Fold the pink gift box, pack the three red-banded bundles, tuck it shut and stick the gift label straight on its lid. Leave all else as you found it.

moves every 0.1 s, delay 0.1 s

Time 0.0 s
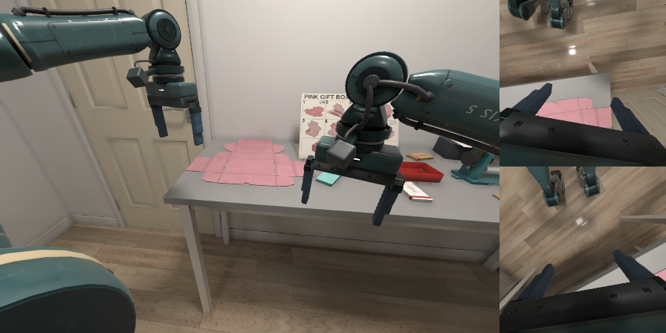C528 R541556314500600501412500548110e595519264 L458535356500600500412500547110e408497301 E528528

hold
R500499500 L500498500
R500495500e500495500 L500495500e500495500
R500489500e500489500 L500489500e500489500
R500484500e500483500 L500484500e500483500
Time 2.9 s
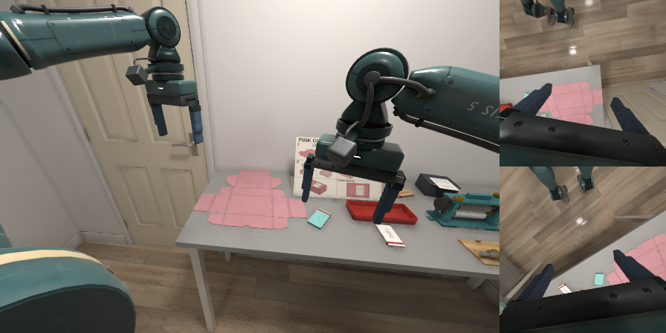C528 R541556314500600501412500548110e595519264 L458535356500600501412500547110e408497302 E528528

hold
hold
hold
hold
hold
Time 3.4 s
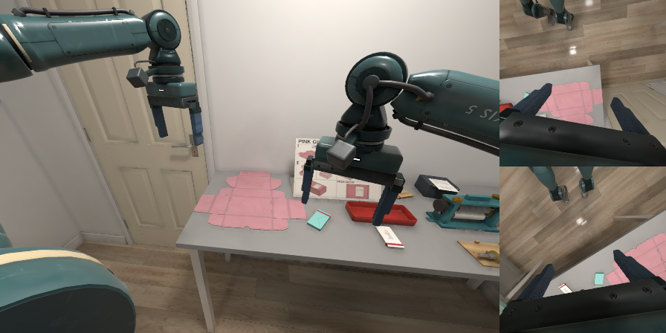C528 R541556314500600501412500548110e595519264 L457535356500600500412500547110e408497302 E528528

B505502504
B515506512
B526512522
B537517531
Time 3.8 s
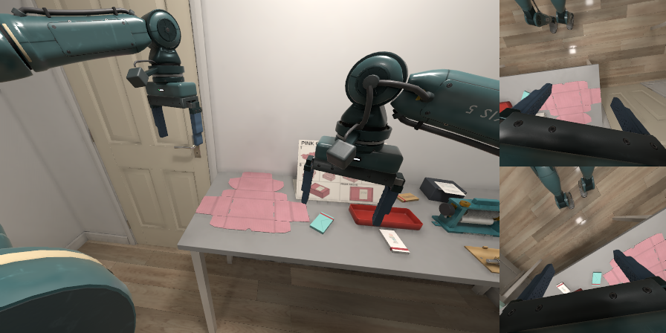C528 R541555315500600501412499548110e595519265 L457535356500600501412500547110e408497302 E528528

B546521539
B552524544
B557527549
B559528551
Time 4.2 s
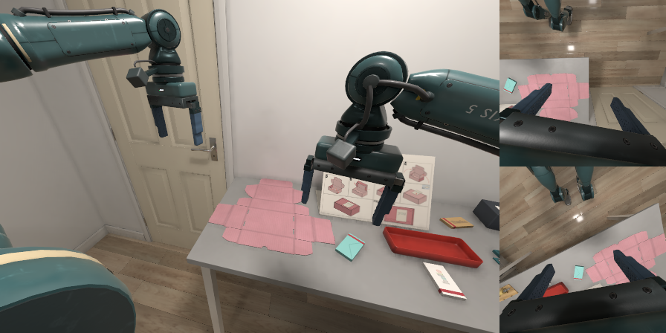C528 R541556315500600501412500548110e595519265 L457535356500600501412500547110e408497302 E528528

B559528551
B557527549
L500499499 B553525545
B547522540
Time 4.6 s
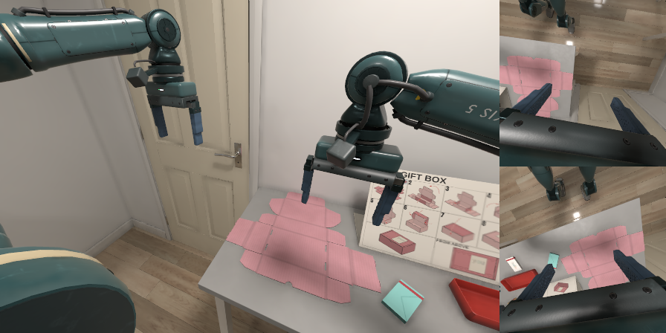C528 R541556314500600501412500548110e595519264 L457535356500600500412500547110e408497301 E528528

B538518533
B529513526
B518508516
B508503506
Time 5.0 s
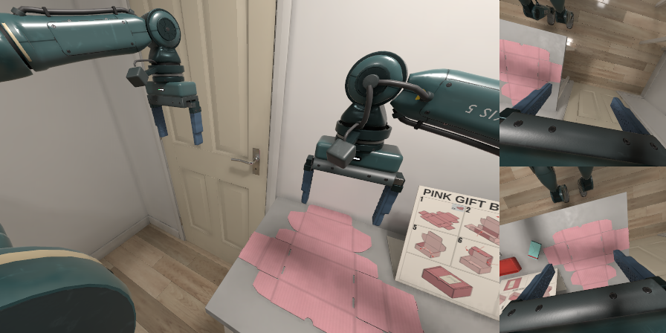C528 R541556314500600500412500548110e595519264 L458535356500600500412500547110e408497301 E528528

hold
hold
hold
hold
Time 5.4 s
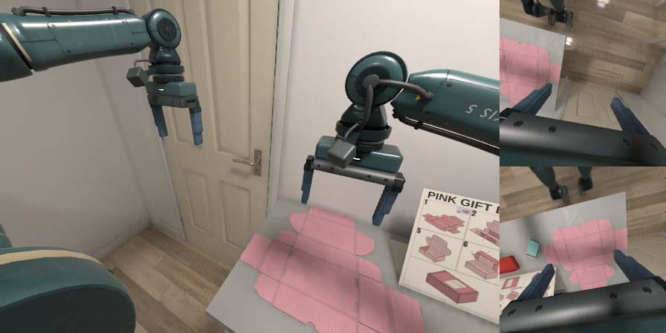C528 R541556314500600501412500548110e595519264 L458535356500600501412500547110e408497302 E528528

hold
hold
hold
E492503
E468512
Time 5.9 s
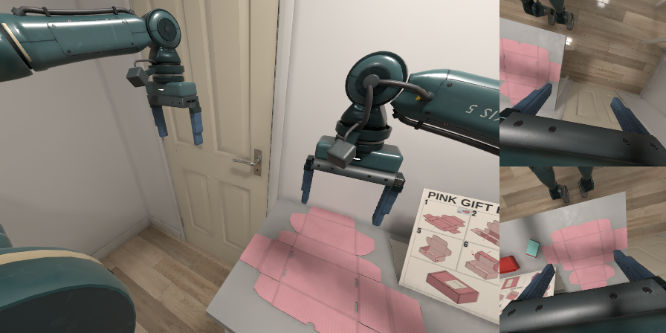C528 R540555315500600501411500547110e595519266 L455535356500600500411500546110e407497300 E527528

E434525
E403536
E384543
E384543
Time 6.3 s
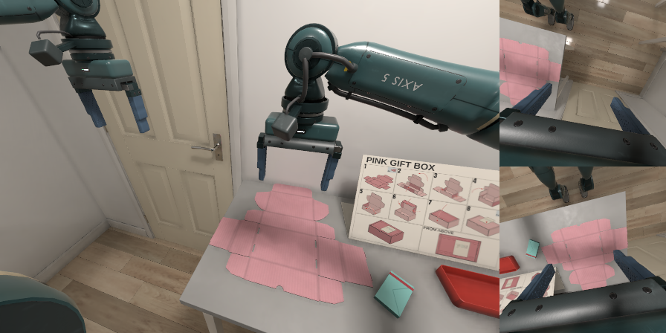C535 R509552324500600501401500515110e576516295 L415532335500600501401500514110e388494267 E508536

E404536
E438524
hold
hold
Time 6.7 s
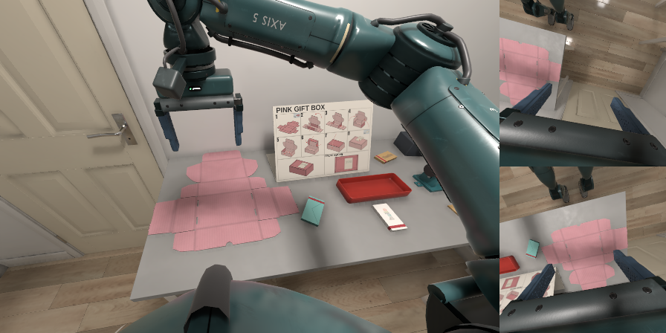C543 R476550323500600501402500482110e550513318 L385529303500600501402500481110e381491229 E489543

hold
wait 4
L499500499
L497501497
L495502494501499499500
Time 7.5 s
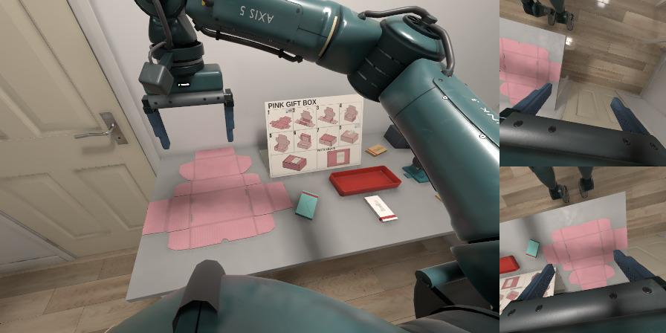C543 R475549323500600501402500481110e549513319 L384529301500600501402500480110e381491227 E489543

L492503491502499497500
L489505488502499496500e493509486
L488508486502498496500e493511483
L488511484502498495500e491515481
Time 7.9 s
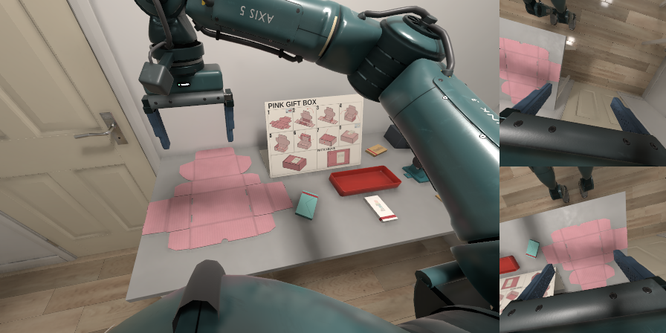C543 R475549323500600501402500481110e549513319 L380531297504600503402505479110e378495221 E489543

L488514483502499494500e489521480
L489517483503500493500e489524480
L491521484503500492500e489529480
L495525487503499491500e488534483
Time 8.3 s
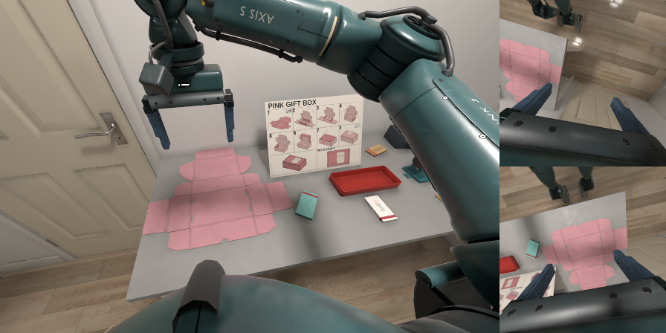C543 R475550323500600501402500481110e549513319 L375537290513599508404515478110e373506213 E489543

L499530490503499490500e489537486
L503534495503499490500e490540491
L507537500502498490500e491542497
L512540506500497490500e493539502
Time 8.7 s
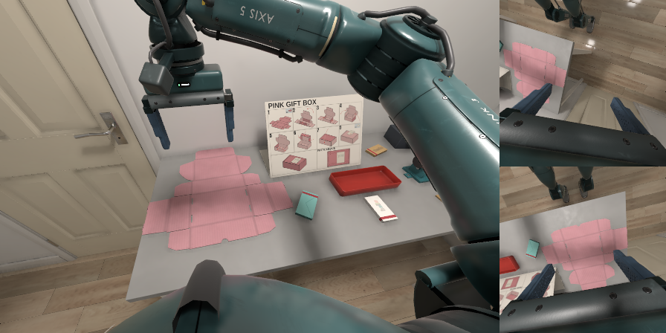C543 R475549323499600501402500481110e549513319 L375551286528595513407530477110e368523208 E489543

L518541511498496491500e494537509
L523541515497495492500e496538514
L528538519496495493500e497537519
L534536522496496494500e499531524
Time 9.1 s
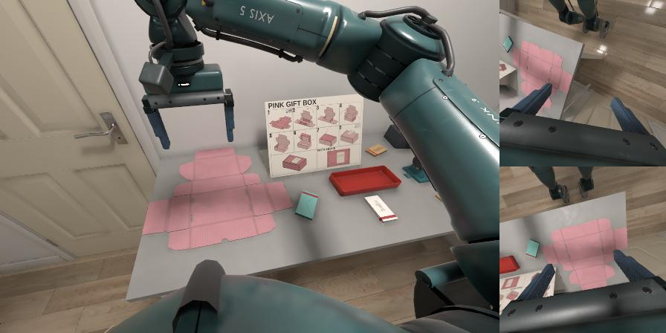C543 R475550323499600501402500481110e549513319 L383568291539591512414541470110e367540214 E489543

L539531525496498496500e500524528
L542528524496500497500e502522532
L546524524496501499500e504519535
L548520523496502501500e506514539
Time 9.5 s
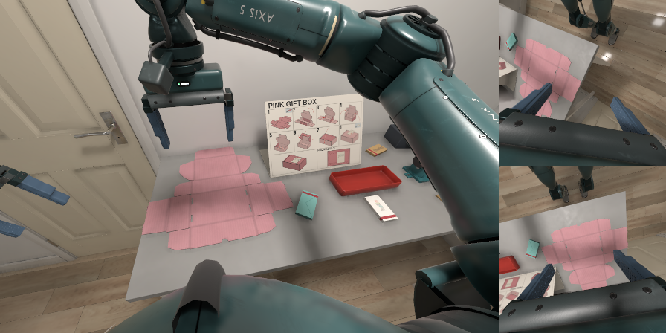C543 R475549323500600501402500481110e549513319 L400581302544589507417544465110e367549227 E489543

L548516521497504503500e507508539
L547513518498504504500e508502538
L545510515499504505500e509497537
L542508513499504507500e510494536
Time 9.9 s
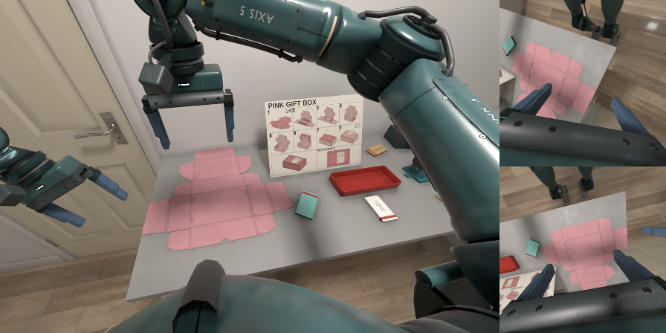C543 R475550323500600501402500481110e549513319 L420588310540592500413538468110e371551244 E489543

L538507510500505508500e511490535
L533506508501505508500e511488531
L528506506501504509500e512487529
L524505504502503509500e512487525
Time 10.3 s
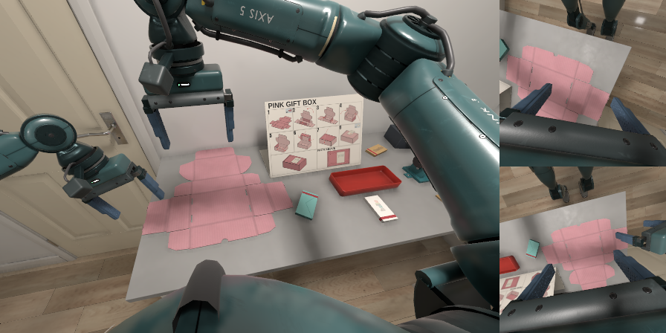C543 R475549323500600501402500481110e549513319 L436591315529596498407527474110e376546258 E489543

L520504503502503508500e511484522
L515504502502503508500e510486518
L511503502502502507500e509487515
L509502502502501506500e508486513
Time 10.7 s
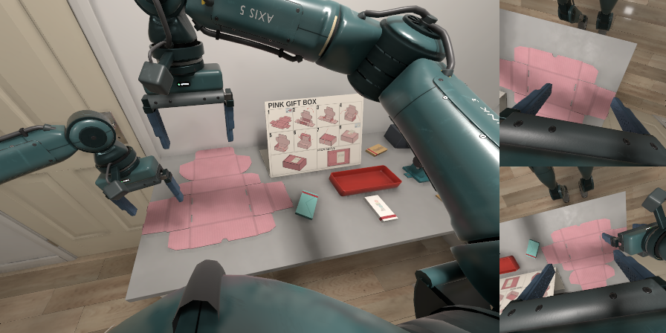C543 R475550323500600501402500481110e549513319 L444594316516599500404516479110e380541266 E489543

L506502501502501505500e507489510
L504500501501501504500e505491507
L503500500
L501501500500500501500
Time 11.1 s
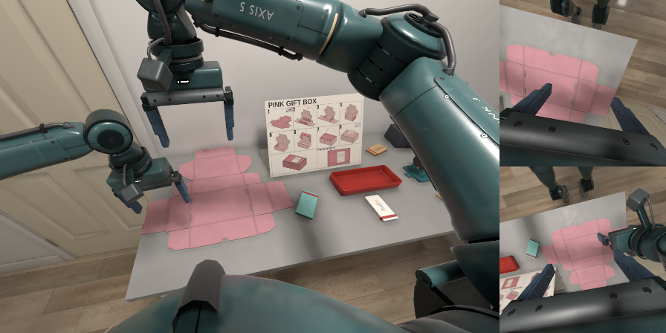C543 R475549323500600501402500481110e549513319 L446593317509600501402509480110e383536270 E489543

hold
hold
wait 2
R498499499499500501500
R496498496497501504500
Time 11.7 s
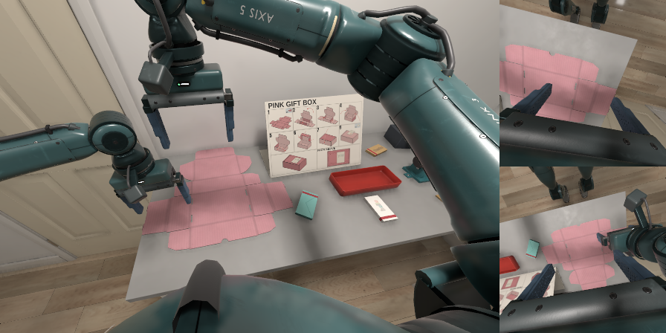C543 R475549323499600501402500481110e549513319 L446594317509600501402509480110e383536270 E489543

R493496493495501507500e506498500
R490493490494502509500e507497500
R487488487491503511500e507498500
R484484484488504514500e509499500
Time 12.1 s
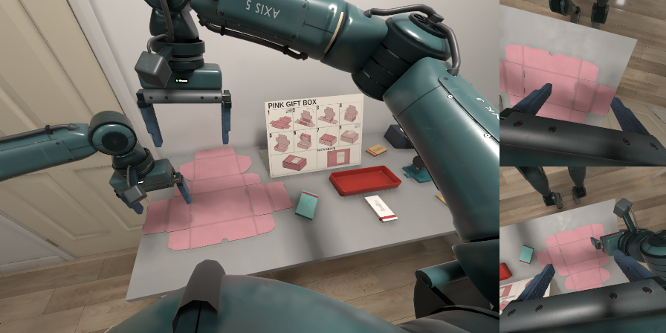C543 R471547319488599493402487484110e551513319 L446594317509600501402509480110e383537270 E489543

R482480483486506517500e512499500
R481477480484509518500e514499500
R479477477480512517500e512502501
R478477476474515515500e511504501
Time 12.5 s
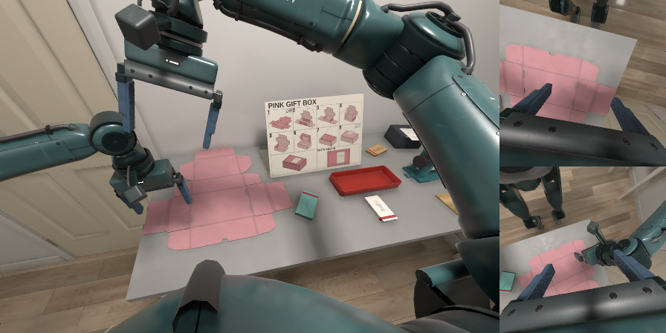C543 R464538311463589475408462500110e556512319 L446594317509600501402509480110e383536270 E489543

R477476477469519513500e510507502
R478473480464522510500e511507502
R479469484460523508500e512509502
R480465491456525507500e514508501
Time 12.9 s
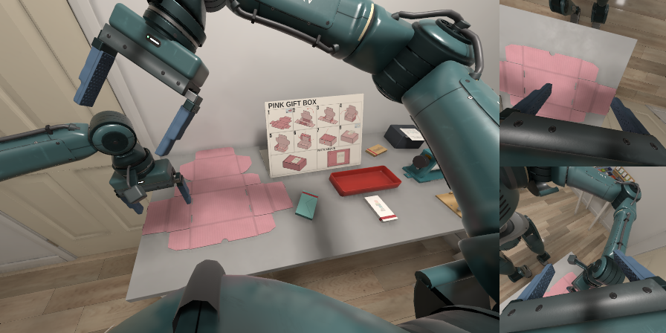C543 R454527302438562452422458546110e561515319 L446594317509600501402509480110e383537270 E489543

R481462500452526505500e513509501
R483460511447526503500e513510501
R486461522444525502500e513511501
R490465534441525501500e515509500
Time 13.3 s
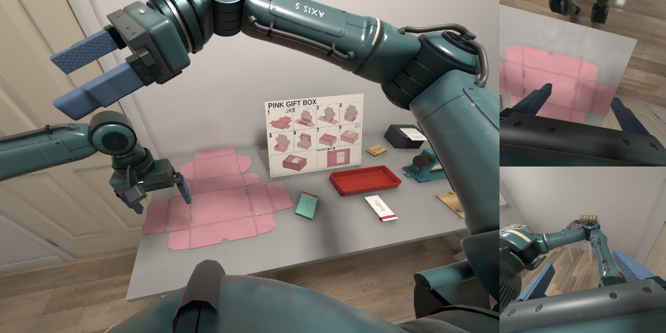C543 R446511304416520450450505586110e566518320 L446594317509600501402509480110e383536270 E489543

R494473546437525500500e515510500
R499484556435525499500
R504496563434524499500
R509511567433524499500
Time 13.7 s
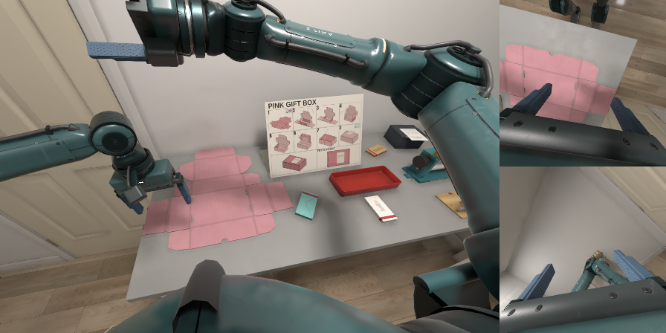C543 R445501324402487483479579558110e573523319 L446594317509600501402509480110e383537270 E489543

R515527566433524500500
R521541564434525500500
R527555557435526500500
R532564546437527499500
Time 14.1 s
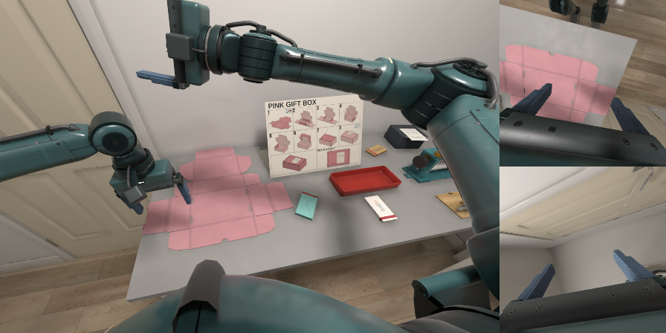C543 R452515352405495531485594470110e579527319 L446594317509600501402509480110e383537270 E489543

R537573534440527499500e514507496
R541577521443528498500e512505496
R544577508446529496500e512506496
R545574495450529494500e509507497
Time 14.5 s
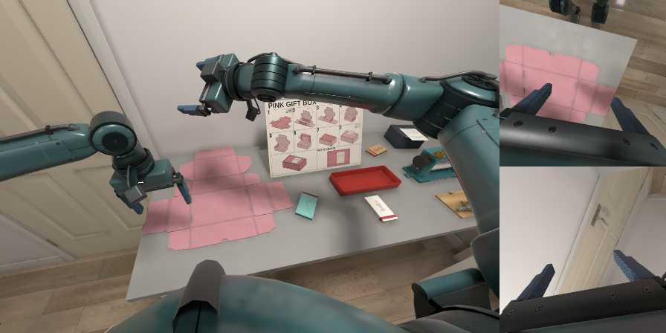C543 R469545364424536555460541418110e584530317 L446594317509600501402509480110e383536270 E489543

R546569484454529493500e508507497
R546563476458528491500e510505496
R545554470463526490500
R543545466467523489500
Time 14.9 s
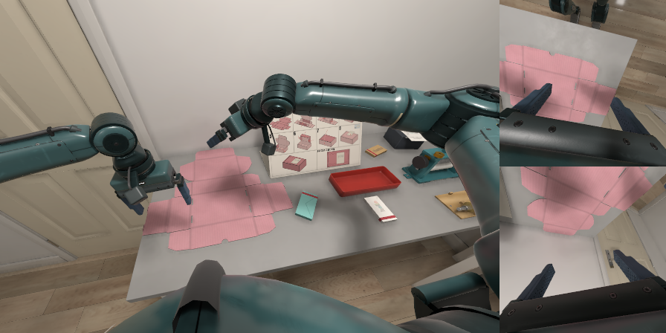C543 R488574357452577543428494431110e589533315 L446594317509600501402509480110e383537270 E489543

R539535465471521488500
R536529465474519488500
R532522468478516489500
R527516472482513490500
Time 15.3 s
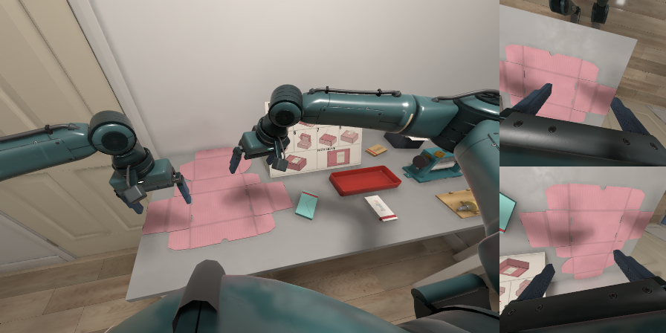C543 R505589342476595518409484461110e592535314 L446594317509600501402509480110e383536270 E489543

R522511476486511491500
R517507481489508492500
R513505486492506494500
R508503491495504496500
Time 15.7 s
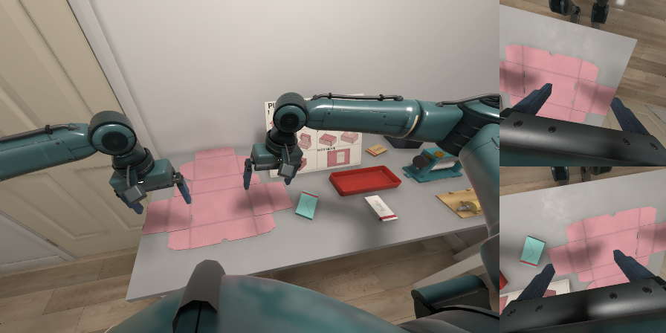C543 R514593332489599501403490478110e593536313 L446594317509600501402509480110e383536270 E489543

R504501496
hold
hold
R501522501500500500460 L496522499500500500460
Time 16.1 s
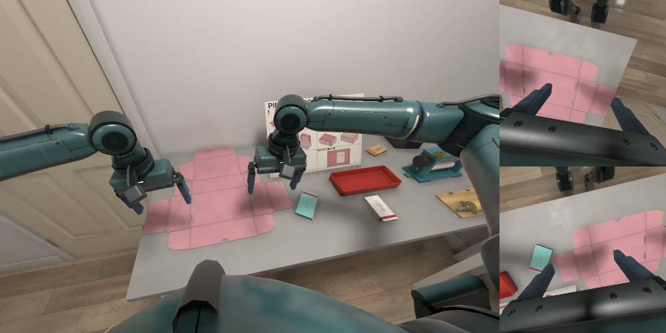C543 R515594331492600499402492481110e593536313 L446594317509600501402509480110e383536270 E489543

R502544502500500500460 L492544498500500500460
R503555503499499500460 L490554497500500500460
R503554503500499501460 L490553497501500500460
R503553502500500501462e497521499 L491552497501500500461e500519495
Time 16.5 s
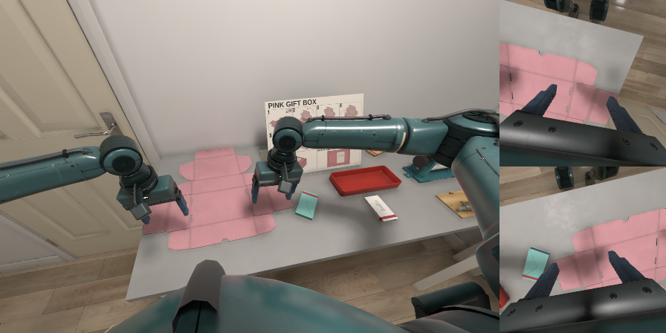C543 R516612331492600498402491480083e593546312 L443612316508600501402509480084e382546267 E489543

R503550502 L492549497e501517497
R501540501 L495540498500499500500
R500529500 L499528500
R499518500 L501517501
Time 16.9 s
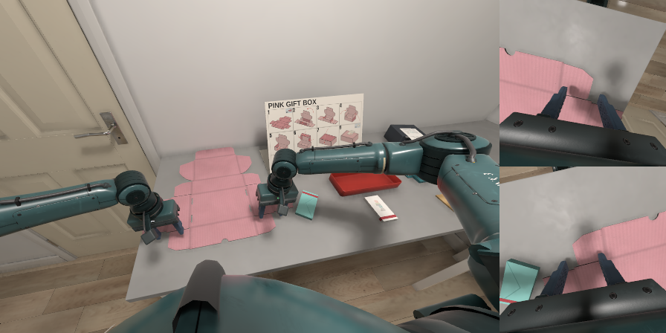C543 R517631332491600497403491480050e591553312 L440631315508600502403509479050e383553267 E489543

R500512500 L500511500
L500506500
R500502500 L500503500
hold
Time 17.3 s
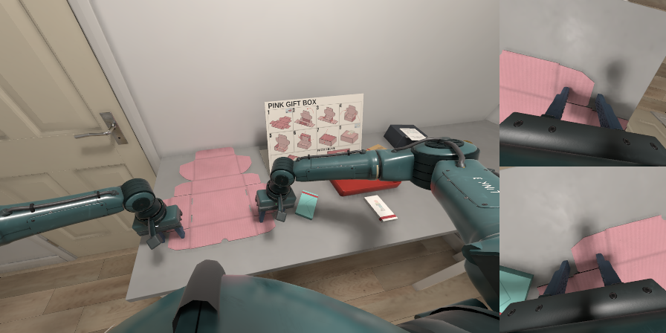C543 R517635332491600498402491480050e590554312 L440634316508600502403508479050e383554268 E489543

hold
R495502498 L504502500
R490502496500501500500 L509502500500501499500
R488501495 L512502501
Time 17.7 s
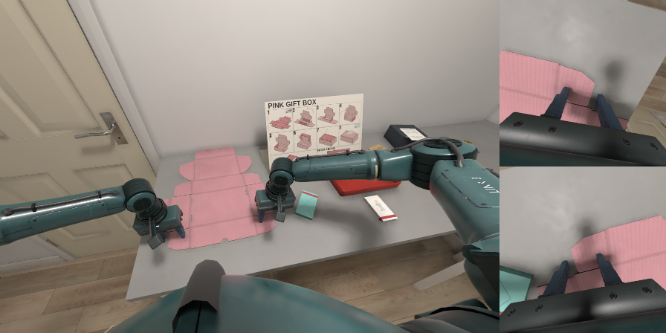C543 R516635331492600499402492480051e589555313 L441634315507600502402507479051e384554268 E489543

R490501496 L512501501
R494500498 L509501501
R496499498 L505500501
R496496498 L505497501
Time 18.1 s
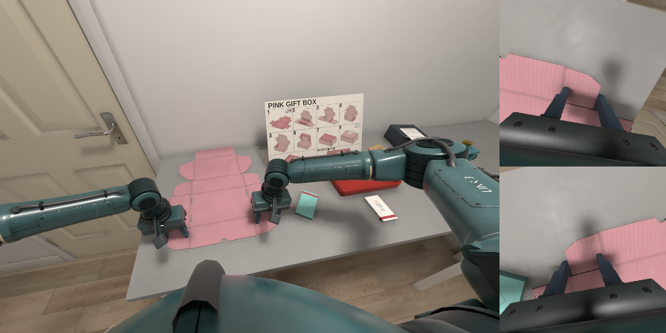C543 R514635331493600499402493481051e587555313 L443634316507600502402507480051e385554270 E489543

R496493498 L506493501
R495489499 L506489501
R494487499 L506486501
R493486498 L507486501
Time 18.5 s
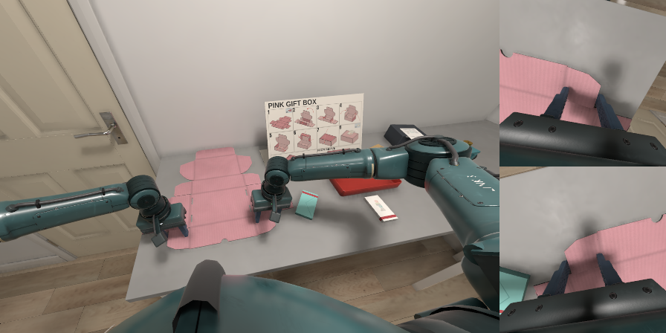C543 R513631330493600499402493481051e588554314 L444630316507600502402507480051e385553269 E489543

R492486498 L508487501
R491487498e497492503 L509488501
R492489498 L508489501
R501495500499499504500 L500494499501500496500
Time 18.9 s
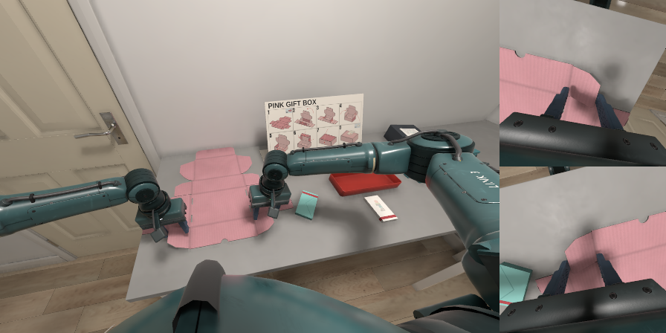C543 R512627330492600499402492481051e587551315 L445626316507600502402508480050e385551270 E489543

R511501502498499507500 L490501497501500493500
R512508503499500507500 L488509497501500493500
R507514502499501506500 L492515499501500495500
R502517501 L498516500501500497500e499504497
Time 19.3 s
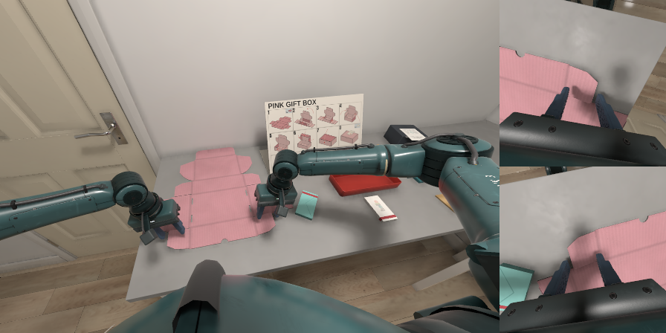C543 R516631331483598496403483481050e593553311 L442630315516599504403517480050e381553264 E489543

R498515500 L502514501
R494508498 L506508501
R492502498 L508502501
R493495499 L507495501
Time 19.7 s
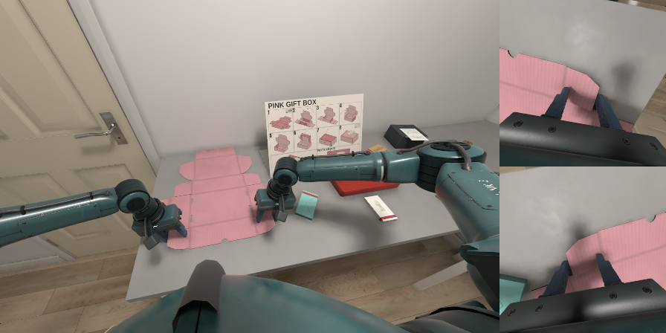C543 R514634330483599496403483481051e592555311 L443633315517599504404517480050e382554265 E489543

R494490499 L506490502
R492485498 L509486502
R489483497 L512483502
R486483497500499502500 L515483503500500498500
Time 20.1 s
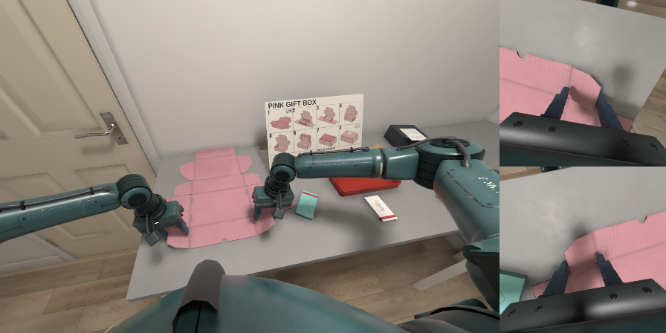C543 R512628330484599497403484481051e591553312 L445628316516599504403516480051e382552267 E489543

R484485497499499503500 L517484503500501496500
R481486496499500505500 L519485504501501495500
R479486496499500508500e495497503 L521487504502500493500
R477489496498500512500 L523490504502500489500
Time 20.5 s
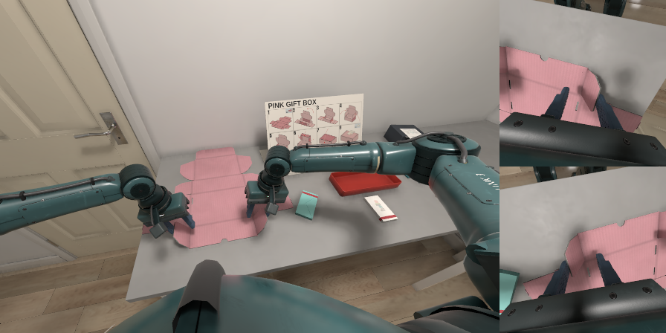C543 R504622328477597495405477481050e588552314 L453621317522597505405523480050e384551269 E489543

R477493495497500515500 L523494504503500485500
R478499495496500517500 L523499505503500483500
R478503496496500518500 L523503504504500482500e498512492
R480509497497501517500 L520509504504500482500
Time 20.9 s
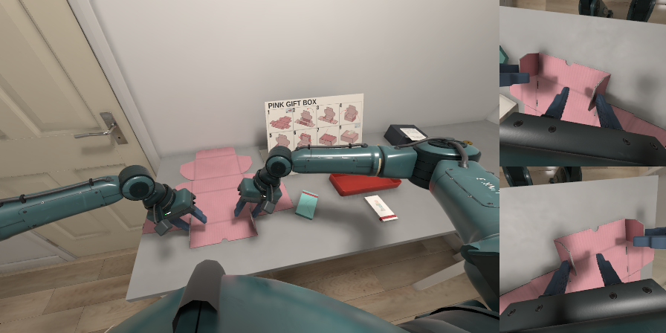C543 R493621326452587490414451483050e590556311 L464620320547588510414548483050e383556266 E489543

R482513497497501517500 L517513504503500483500
R488516498498500514500 L511516503502500486500
R493516500498500510500 L507516502502500490500
R497510500499500505500 L503510500502499495500
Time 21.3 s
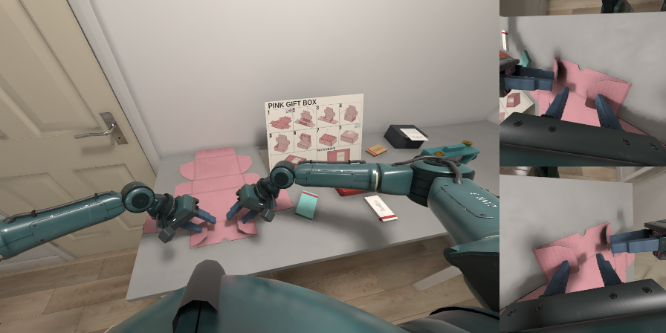C543 R489627325438578487424437485050e592565308 L468626321562578513424563485050e383563263 E489543

R499502500500500501500 L501503499501500499500
R503492499505500495500 L497493498502500507500
R508486499510500489500 L493486497505500514500
R512487501512501487500 L488486497506499517500
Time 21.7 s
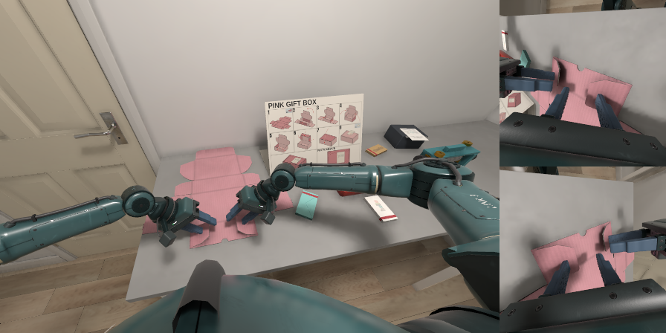C543 R490625325443582493420443480050e592562309 L467624320555582516419557487050e383560263 E489543

R515493502512502486500e500481507 L485491497506498517500
R517496502512503486500 L484495497506497517500
R517497503513503487500 L483497497507497517500e499489504
R516502503512503487500 L485502497507497517500
